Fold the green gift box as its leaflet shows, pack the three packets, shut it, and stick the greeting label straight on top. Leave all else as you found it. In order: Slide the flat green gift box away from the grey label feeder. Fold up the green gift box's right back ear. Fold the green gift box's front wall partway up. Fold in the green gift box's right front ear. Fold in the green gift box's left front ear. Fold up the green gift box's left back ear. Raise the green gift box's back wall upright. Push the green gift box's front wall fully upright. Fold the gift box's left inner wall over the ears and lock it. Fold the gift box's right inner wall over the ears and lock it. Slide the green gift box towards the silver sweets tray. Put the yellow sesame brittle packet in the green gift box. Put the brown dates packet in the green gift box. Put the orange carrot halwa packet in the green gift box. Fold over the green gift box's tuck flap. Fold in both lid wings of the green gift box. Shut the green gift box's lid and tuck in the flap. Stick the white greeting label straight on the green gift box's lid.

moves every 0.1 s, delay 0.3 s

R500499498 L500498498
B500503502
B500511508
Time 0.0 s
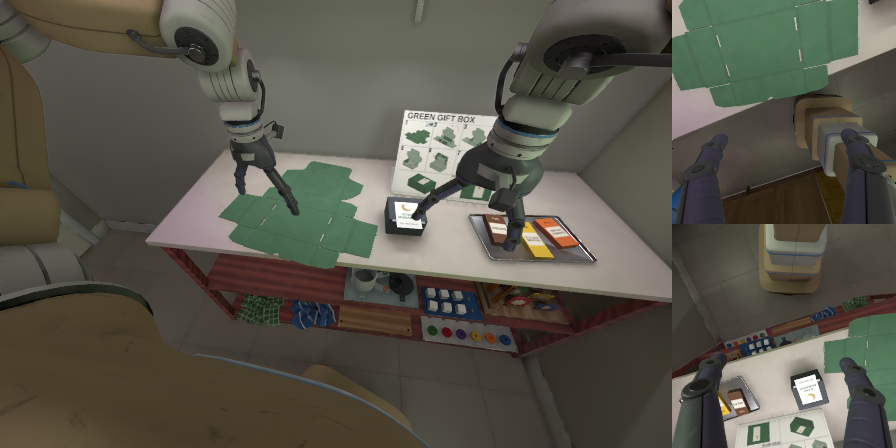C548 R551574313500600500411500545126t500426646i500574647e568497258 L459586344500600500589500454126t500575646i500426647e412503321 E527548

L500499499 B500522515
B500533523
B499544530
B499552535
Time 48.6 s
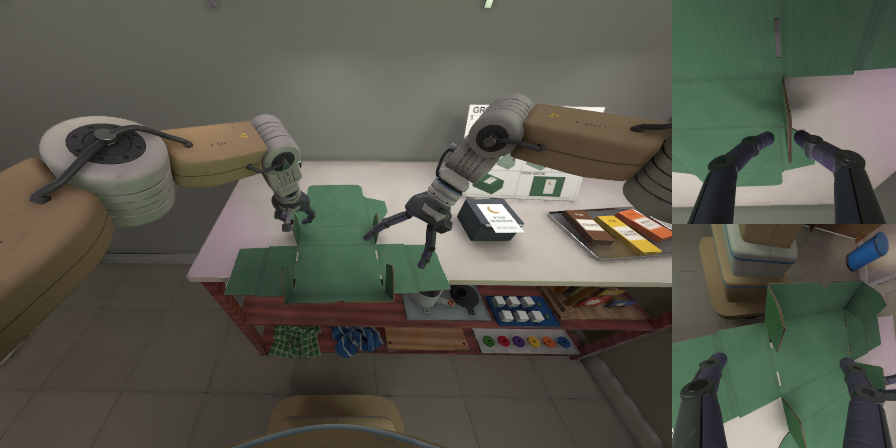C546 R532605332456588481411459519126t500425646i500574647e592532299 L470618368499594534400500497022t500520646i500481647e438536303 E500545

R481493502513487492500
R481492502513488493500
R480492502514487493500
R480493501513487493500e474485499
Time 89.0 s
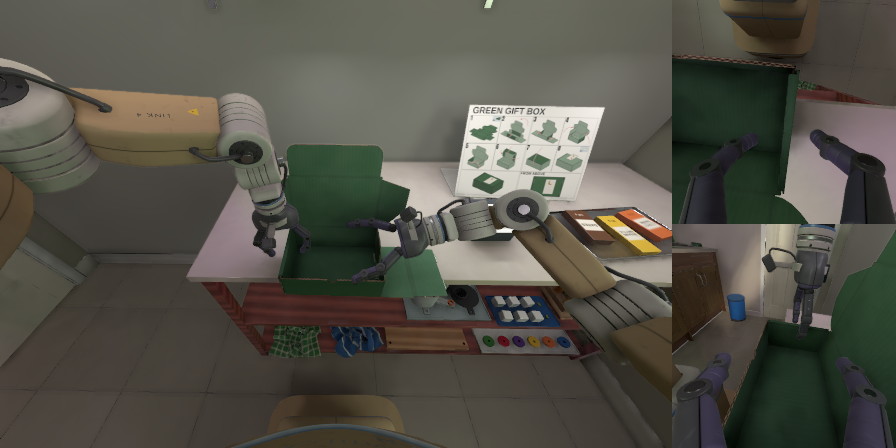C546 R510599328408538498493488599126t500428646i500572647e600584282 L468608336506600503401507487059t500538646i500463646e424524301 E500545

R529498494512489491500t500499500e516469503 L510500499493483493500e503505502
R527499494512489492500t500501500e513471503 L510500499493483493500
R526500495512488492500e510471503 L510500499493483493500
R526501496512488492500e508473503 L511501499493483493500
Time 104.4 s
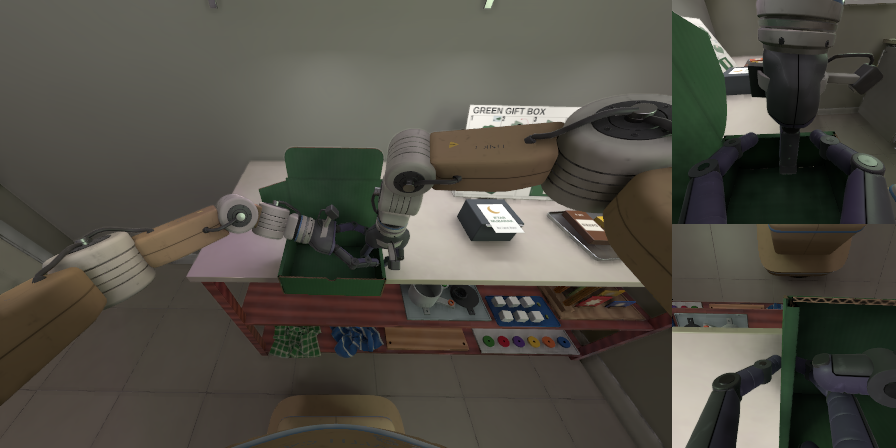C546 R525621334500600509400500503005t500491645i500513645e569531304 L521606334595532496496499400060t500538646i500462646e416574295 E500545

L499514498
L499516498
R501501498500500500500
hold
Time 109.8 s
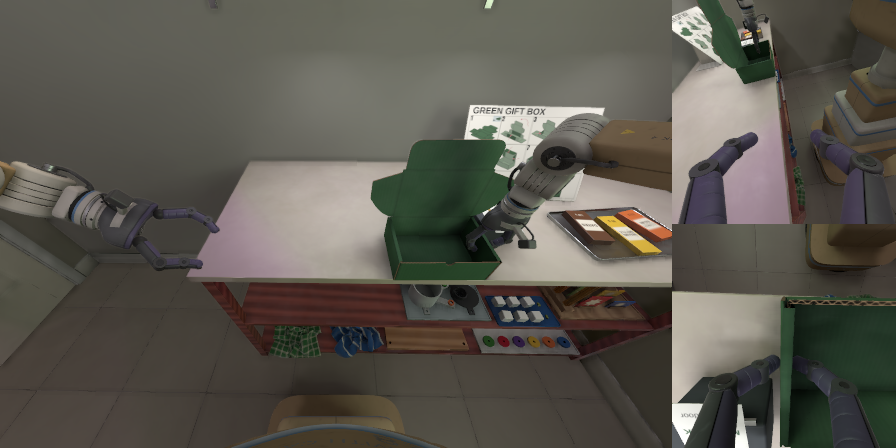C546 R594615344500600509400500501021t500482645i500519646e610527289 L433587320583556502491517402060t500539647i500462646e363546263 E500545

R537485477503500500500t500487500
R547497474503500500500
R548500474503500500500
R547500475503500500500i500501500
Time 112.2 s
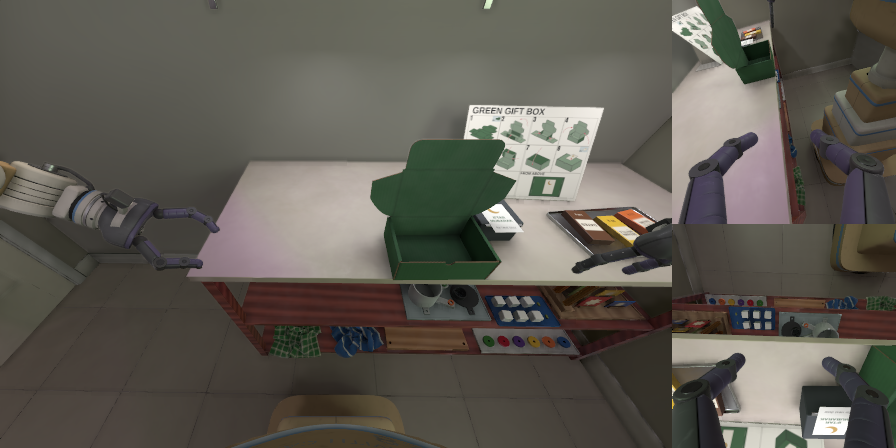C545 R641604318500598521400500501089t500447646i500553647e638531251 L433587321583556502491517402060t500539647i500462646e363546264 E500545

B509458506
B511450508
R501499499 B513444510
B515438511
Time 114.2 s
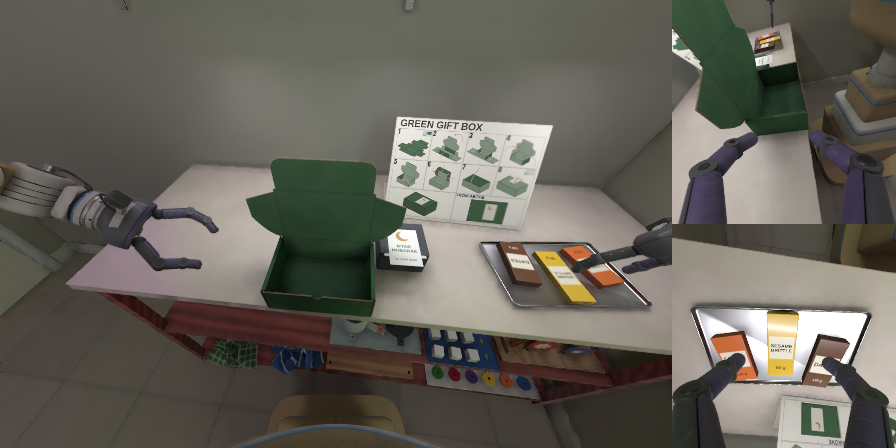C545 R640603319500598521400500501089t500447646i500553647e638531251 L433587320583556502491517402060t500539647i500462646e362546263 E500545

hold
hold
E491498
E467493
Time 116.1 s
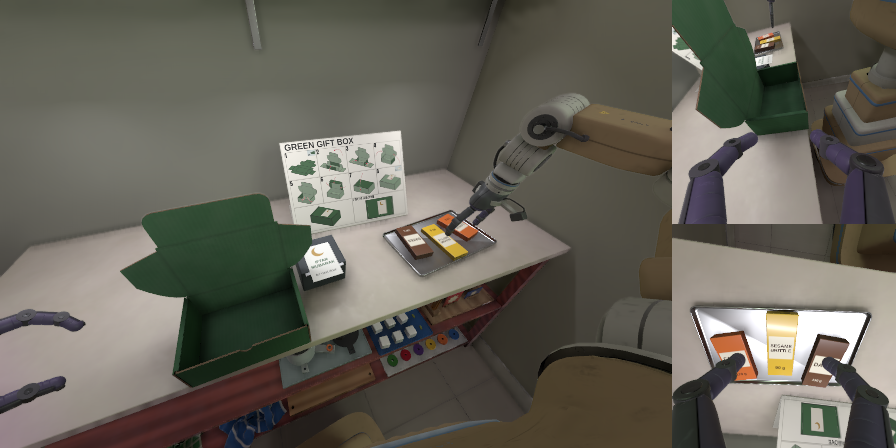C540 R587605372491598519410500457089t500447646i500553647e615532310 L400589282573556538535517408060t500539647i500462646e362548200 E474540

R496532512
R499527504t500502500
R500519499t500503500
R500513499t500504500
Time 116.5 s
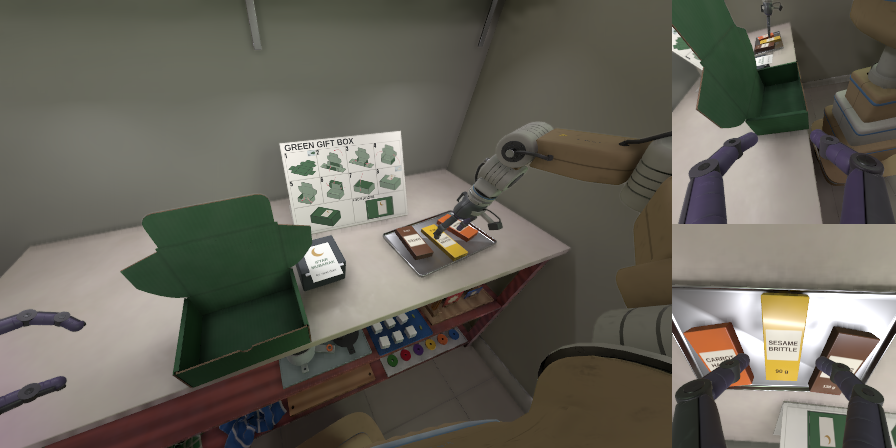C540 R584621381490597523409500458075t500452646i500544647e609537316 L400589282573556538535517408060t500539647i500462646e362548200 E474540

R500506499t500499500
Rt500503500i500493500
Rt500501500i500499500
R500499499t500505500i500494500
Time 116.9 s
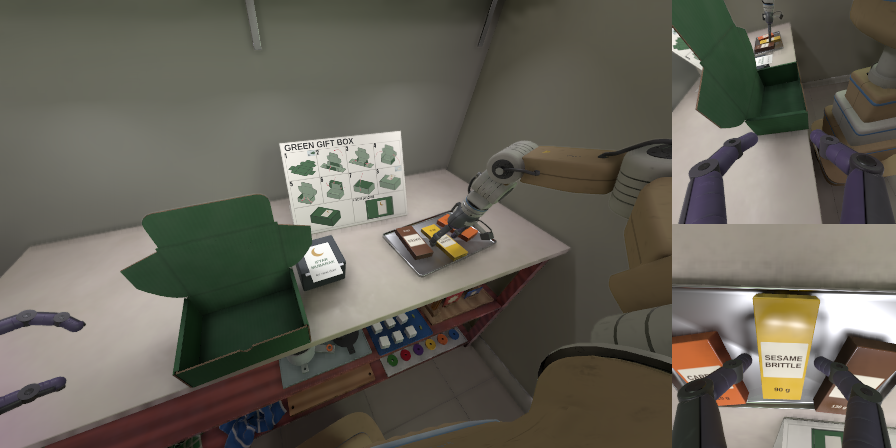C540 R584628381489597523409500458071t500455646i500543647e609539317 L400589282573556538535517408060t500539647i500462646e362548200 E474540

Rt500501500i500502500
Ri500503500
Rt500511500i500489500
Rt500512500
Rt500512500i500488500
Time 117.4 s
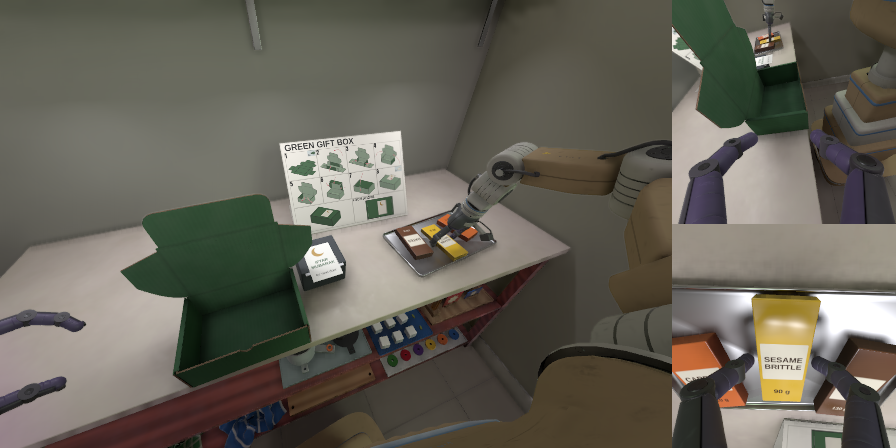C540 R584628381489597523409500458066t500458646i500540646e609540317 L400589282573556538535517408060t500539647i500462646e362548200 E474540

Rt500500499i500498499
Rt500504498i500492498
Rt500508498i500486497
Rt500510498i500485497
Rt500512498i500483497
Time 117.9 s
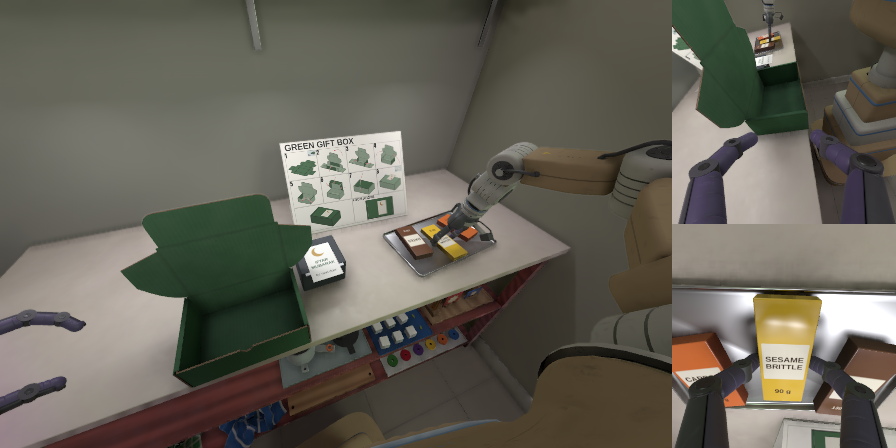C540 R584628381489597523409500458052t500465646i500534646e609540317 L400589282573556538535517408060t500539647i500462646e362548200 E474540

R500491499i500483497
R500479499t500512498
R498464499501499500500
R495452496500498500500
R485454490500495500500
R470467481500490500500
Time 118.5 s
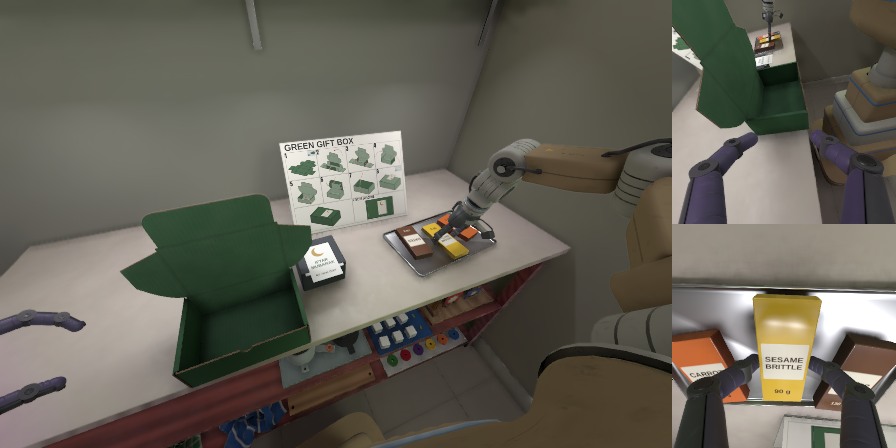C540 R584623381489597523409500458051t500466646i500533646e610537315 L400589282573556538535517408060t500539647i500462646e362548199 E474540

R459483474500486500500
R453490471499484500500
R453494471499484500500
R452496471499484500500
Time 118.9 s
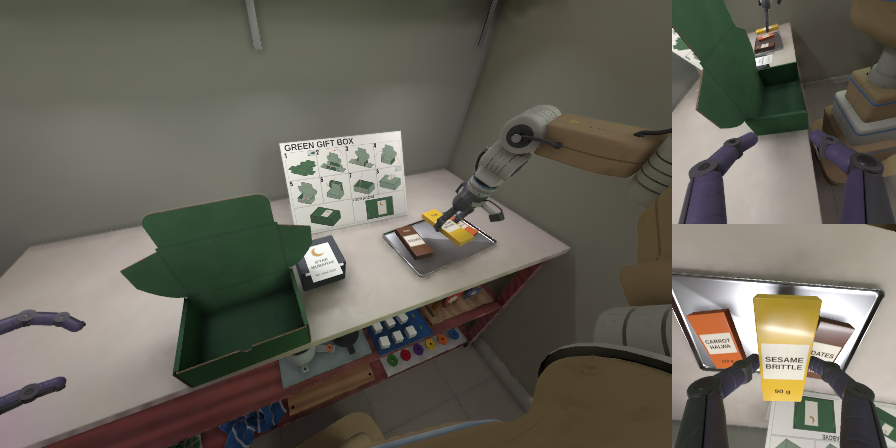C540 R576608376487596523414501449050t500466646i500533646e611534314 L400589282573556538535517408060t500539647i500462646e362548200 E474540

R452497470500484501500
R453496471500484501500e484491511
R452496470499483501500e480488513
R452496471499483501500
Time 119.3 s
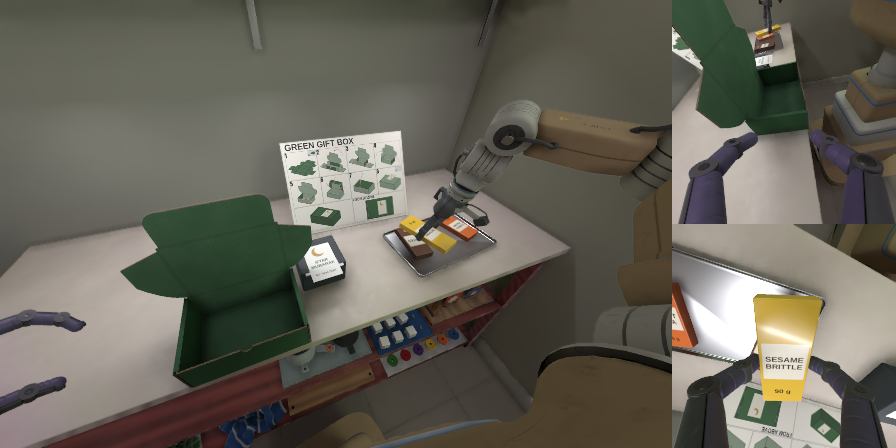C540 R556606364483597519427501431050t500466646i500534646e607532317 L400589282573556538535517408060t500539647i500462646e362548200 E474540

R452496470499484501500
R453496471499484501500
R455496471500484500500
R454496471500484500500e463488514
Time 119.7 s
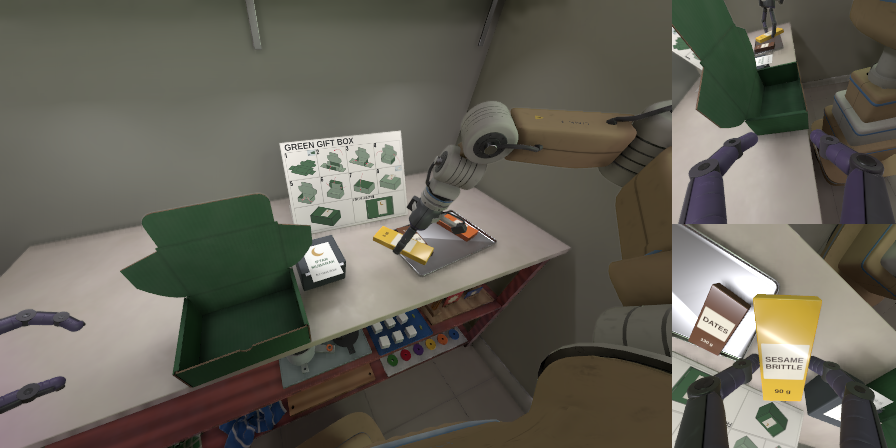C540 R537605352479597515445501416050t500466646i500534646e598528322 L401589282573556538535517408060t500539647i500462646e362548200 E474540

R454496471500484501500e460489512
R454495472499484501500e460492511
R455495472499485501500e457494509
R454496472500485500500e454493507
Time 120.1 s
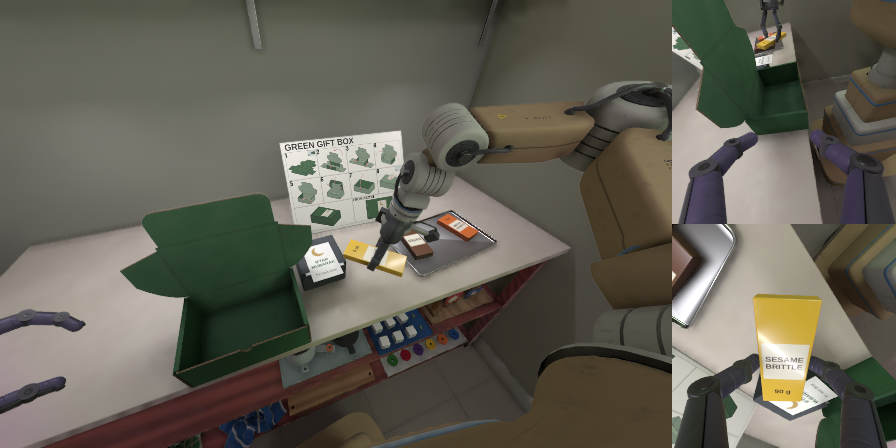C540 R517604340476597509466501406050t500466646i500534646e583523328 L401589282573556538535517408060t500539647i500462646e362548200 E474540

R455496473500484500500e453493503
R455496476500485501500
R456497479500485501500
R457498481500486501500
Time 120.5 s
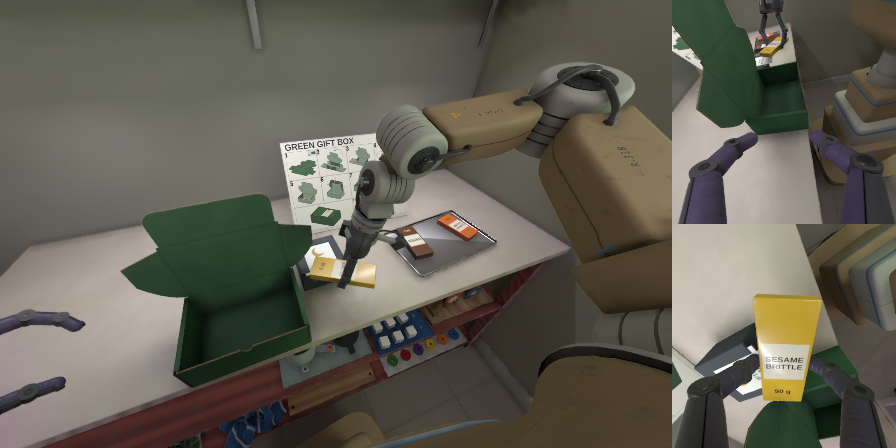C540 R498603329475597504488501401050t500466646i500534646e564520331 L401589282573556538535517408060t500539647i500462646e363548200 E474540

R458498483500486501500
R458498485500487501500
R459498486500487501500
R458497485500487501500
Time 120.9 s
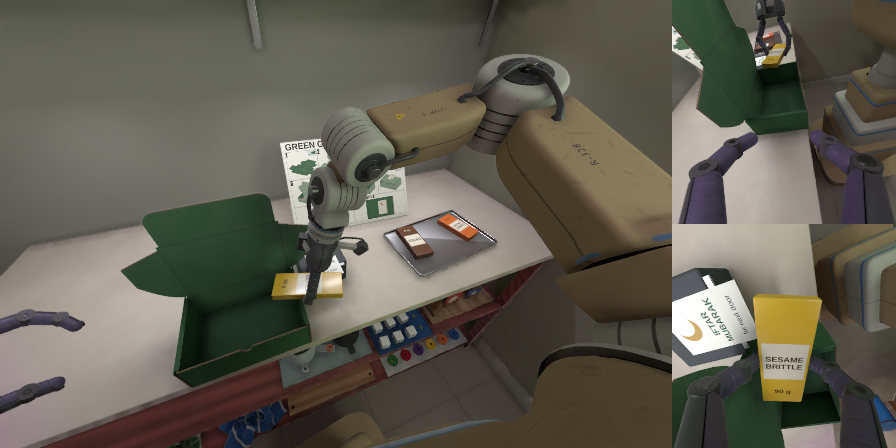C540 R479603320475597498509500400050t500467646i500534646e546520329 L401589282573556538535517408060t500539647i500462646e363548200 E474540

R461497486500488501500e460499482
R466498488500489501500
R477498492501492501500
R490498495
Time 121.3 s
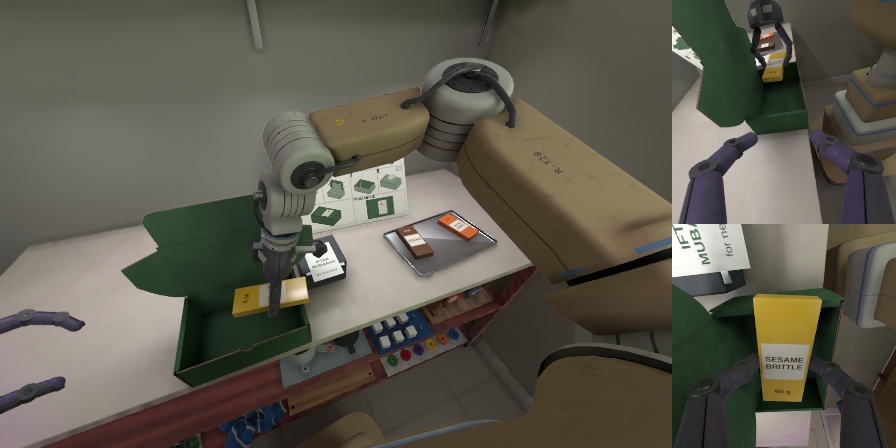C540 R461603314475597493527500404050t500466646i500534646e529520323 L401589282573556538535517408060t500539647i500462646e363548200 E474540

hold
R502498500
hold
R502505500500500500500
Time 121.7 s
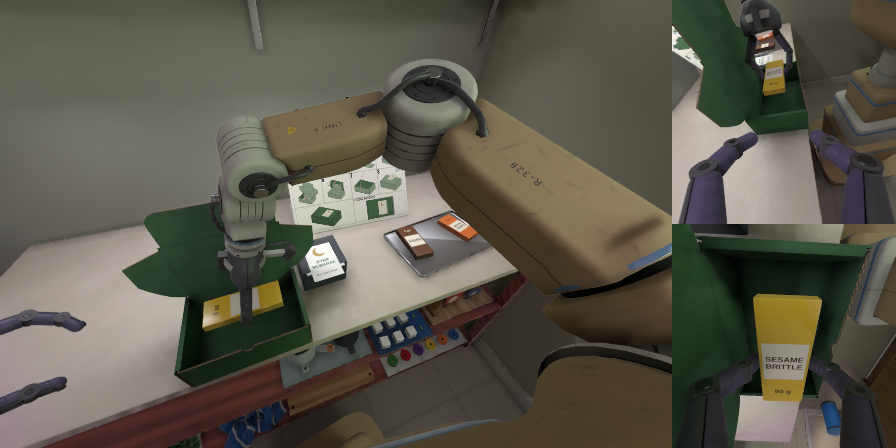C540 R453603311476597491537500407050t500467646i500534646e524520320 L401589282573556538535517408060t500539647i500462646e363548200 E474540

R502516501
R501527502
R501534502
R501535502
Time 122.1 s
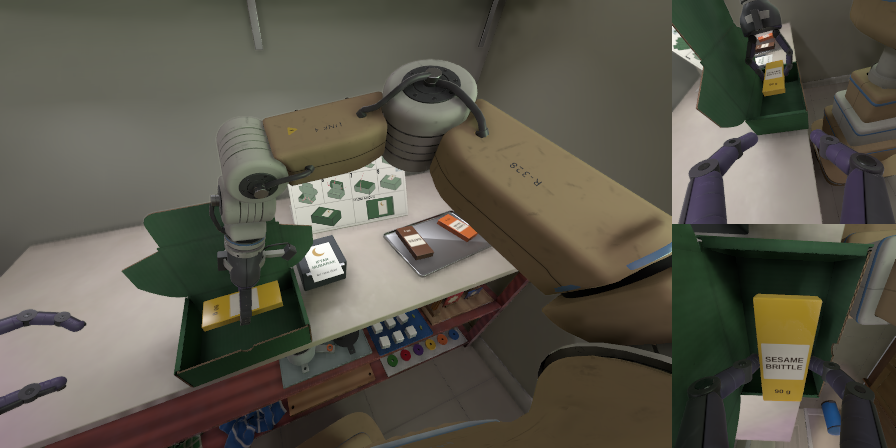C540 R453605311476597491536500407050t500467646i500534646e523523320 L401589282573556538535518408060t500539647i500462646e363548200 E474540

R501532501
R501526501
R501517500
R501511501
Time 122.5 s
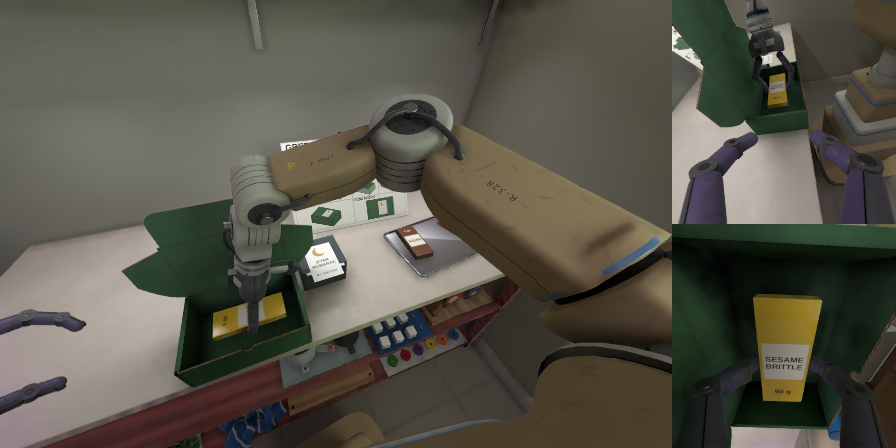C540 R452619312476597491536500407050t500467646i500534646e521532321 L401589282573556538535517408060t500539647i500462646e363548200 E474540

R501507500
R502504500
hold
R502500499
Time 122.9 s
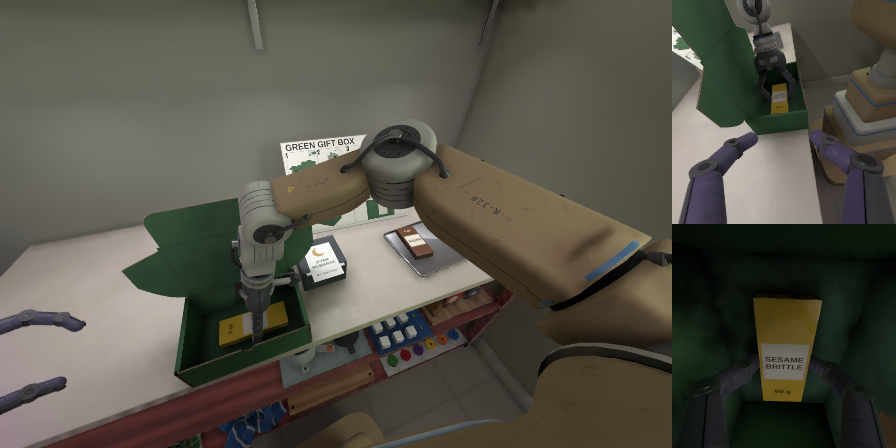C540 R452627313476597491536500407050t500467646i500534646e520537321 L401589282573556538535518408060t500539647i500462646e363548200 E474540

hold
hold
R502498500
hold
hold
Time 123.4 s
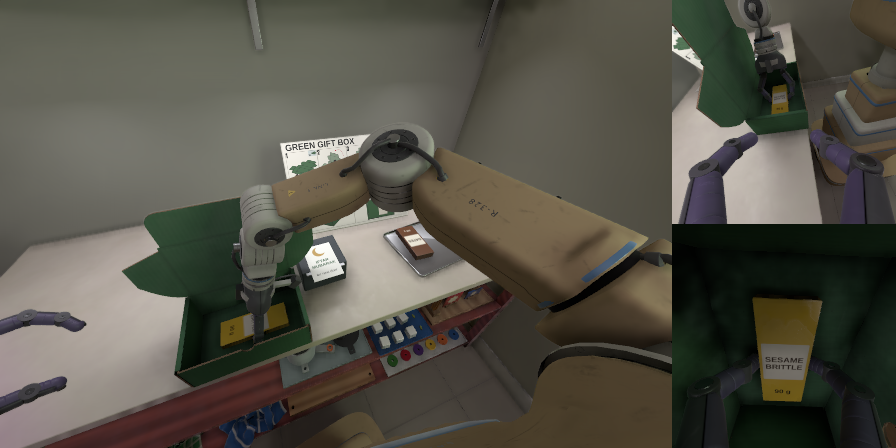C540 R452628313476597490536500407050t500466646i500533646e520537321 L401589282573556538535517408060t500539647i500462646e363548200 E474540

R501498499
R501499499t500510498i500484496
Rt500504499i500493499
Rt500499500i500501500
Rt500498500i500503500
Rt500496500i500505500
Rt500494500i500506500
Ri500507500
Rt500497500
Ri500505500
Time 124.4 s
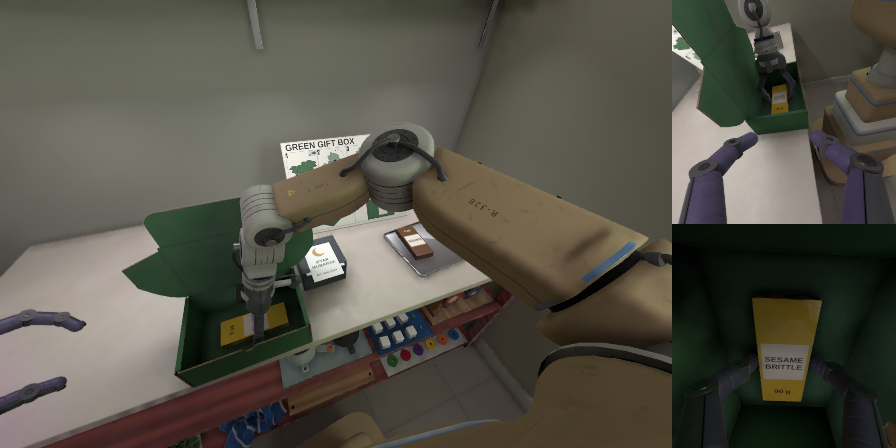C540 R452628313476597491536500407059t500462646i500537646e520537321 L401589282573556538535517408060t500539647i500462646e363548200 E474540

R502488499
R502473498i500503501
R502458498i500499500
R503450498i500497500
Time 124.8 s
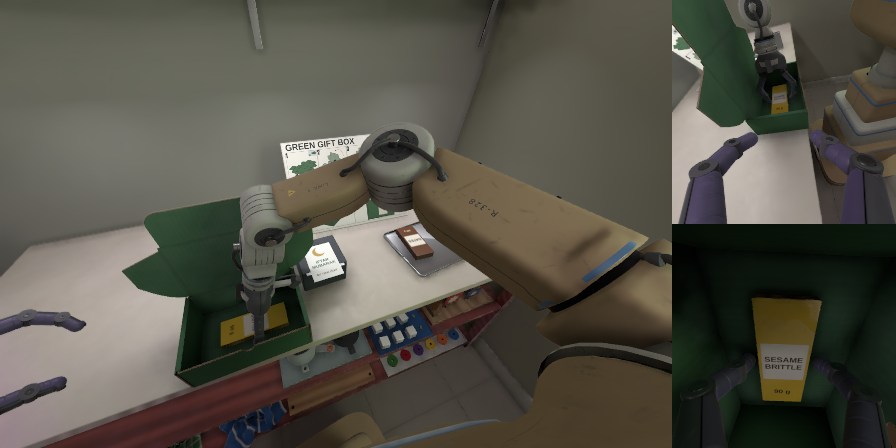C540 R452628313476597491536500407066t500459646i500542646e520537321 L401589282573556538535517408060t500539647i500462646e363548200 E474540

R514455504500505499500
R529470512499511499500
R541485518499516499500
R546495521499519499500e541496517
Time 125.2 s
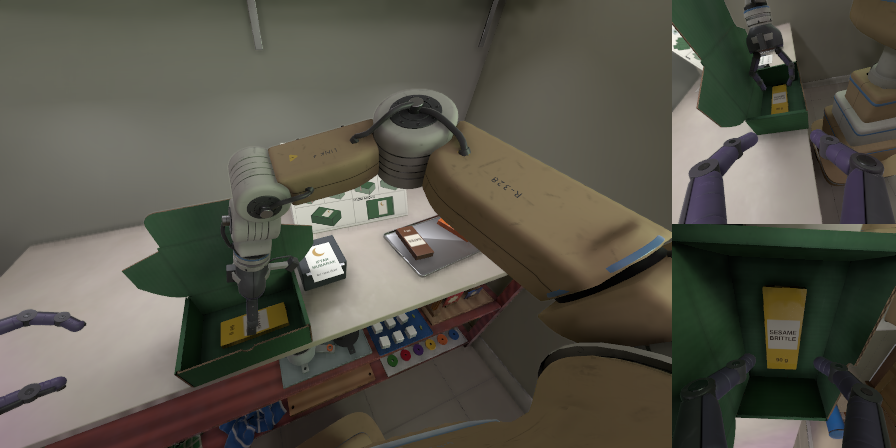C540 R454608313476597492534501406066t500459646i500541646e524525322 L401589282573556538535518408060t500539647i500462646e363548200 E474540

R547500521499519499500e540499514
R548501522500520499500e542500512
R548502522500520499500
R547501522500520499500
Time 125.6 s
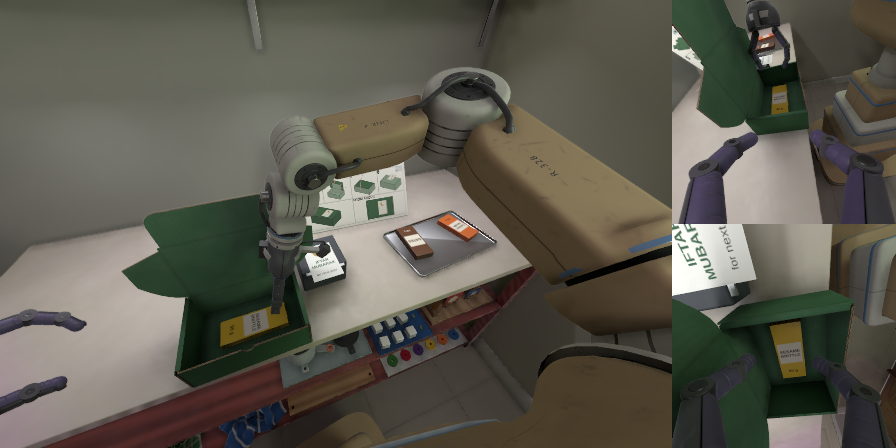C540 R471605322475597497509499400065t500459646i500541646e541522329 L401589282573556538535518408060t500539647i500462646e363548200 E474540

R548501522499520499500
R548501523499520499500
R547501522500519499500
R547501522500520499500
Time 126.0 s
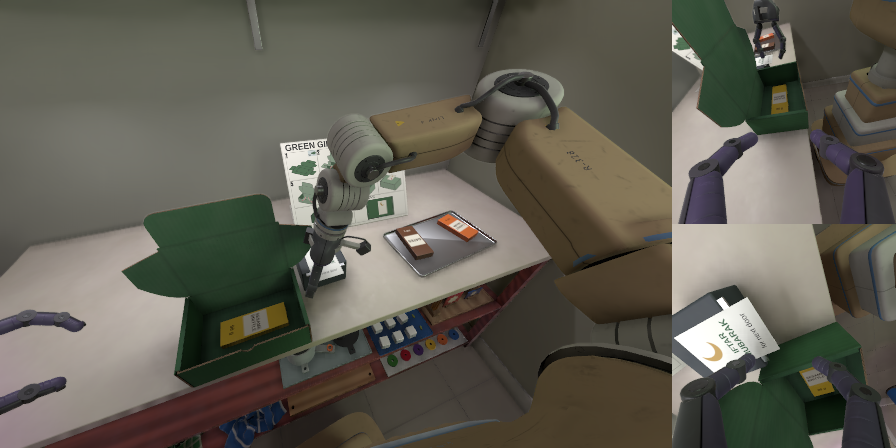C540 R488606330476597503484499401065t500459646i500541646e555523332 L401589282573556538535517408060t500539647i500462646e363548200 E474540

R547501522500520499500e536502494
R547501523499520499500e535501492
R546501522500519499500
R546501522500520499500
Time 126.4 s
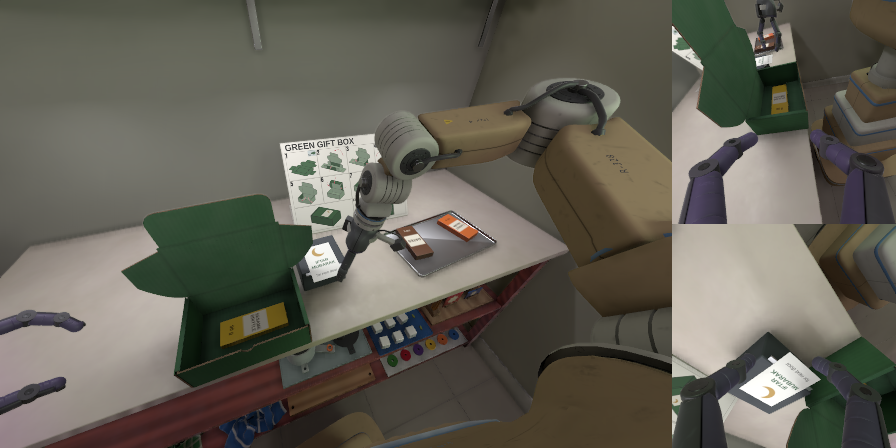C540 R510607341478597510453499412065t500459646i500541646e577525331 L401589282573556538535517408060t500539647i500462646e363548200 E474540

R548501522500520499500
R546501522500519499500
R546501522500520498500
R545501521500520498500
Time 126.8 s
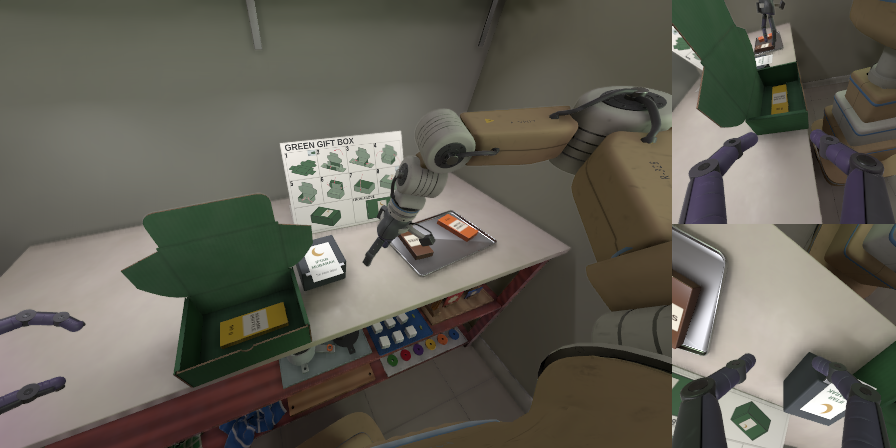C540 R526608350482597514433498426065t500459646i500541646e588527328 L401589282573556538535517408060t500539647i500462646e362548200 E474540

R546501522500520499500
R546501522500520499500e517504490
R542501519500518499500e510501493
R535500517500515499500
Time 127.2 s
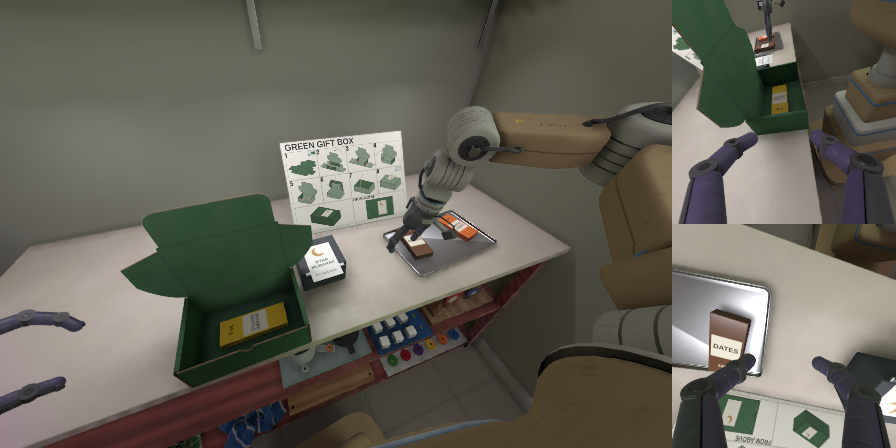C540 R548609361489598518413499451065t500459646i500541646e601531322 L401589282573556538535517408060t500539647i500462646e362548200 E474540

R522499510500509499500
R510499504
R502498500501501499500
hold
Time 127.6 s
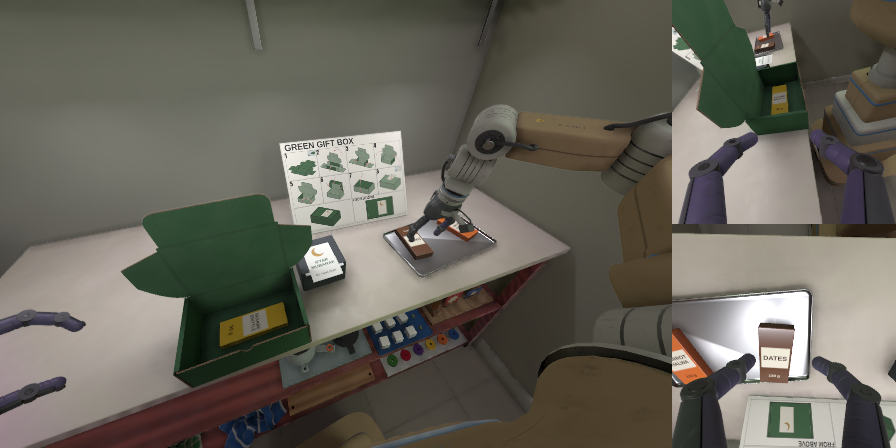C540 R562609368493598519404499470065t500459646i500541646e605532319 L400589282573556538535517408060t500539647i500462646e362548200 E474540

hold
R497506511502500501500t500498500i500502500
R494515522503500501500t500495500i500505500
R493523527503500501500t500496500
